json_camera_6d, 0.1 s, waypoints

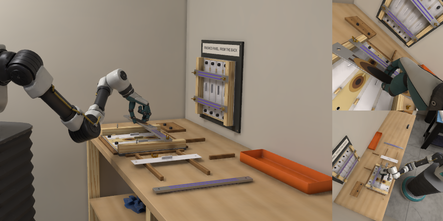R -122 45 1951, -1 98 18, 91 -6 40, 24, tips 15 27 124, 23 66 125, 7 66 125, -10 42 56, -22 42 51. Base. Camera 509, 1 -98 -18
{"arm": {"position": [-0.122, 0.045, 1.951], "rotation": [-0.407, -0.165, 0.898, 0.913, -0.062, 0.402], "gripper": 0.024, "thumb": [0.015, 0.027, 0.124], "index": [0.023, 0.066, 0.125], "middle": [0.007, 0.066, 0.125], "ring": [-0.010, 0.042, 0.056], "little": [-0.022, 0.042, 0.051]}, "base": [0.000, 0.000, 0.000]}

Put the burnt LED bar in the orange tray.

{"arm": {"position": [-0.123, 0.045, 1.950], "rotation": [-0.401, -0.164, 0.901, 0.916, -0.062, 0.396], "gripper": 0.009, "thumb": [0.019, 0.060, 0.110], "index": [0.021, 0.048, 0.118], "middle": [0.005, 0.049, 0.117], "ring": [-0.010, 0.042, 0.056], "little": [-0.021, 0.041, 0.052]}, "base": [0.000, 0.000, 0.000]}
